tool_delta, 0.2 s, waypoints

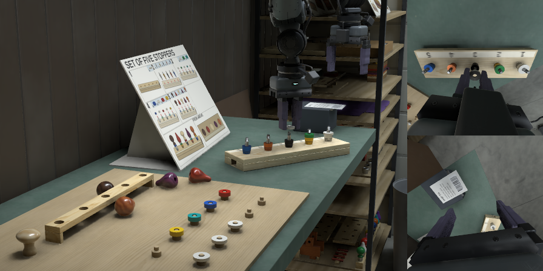R 413 238 1811, 0 100 0, 76 0 -65, 94. L 217 347 1565, 0 100 0, 96 0 29, 26. Base. Camera 439, 0 23 97, 100 1 0

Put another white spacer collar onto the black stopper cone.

R500500500 L499500513500500500475 B500500500
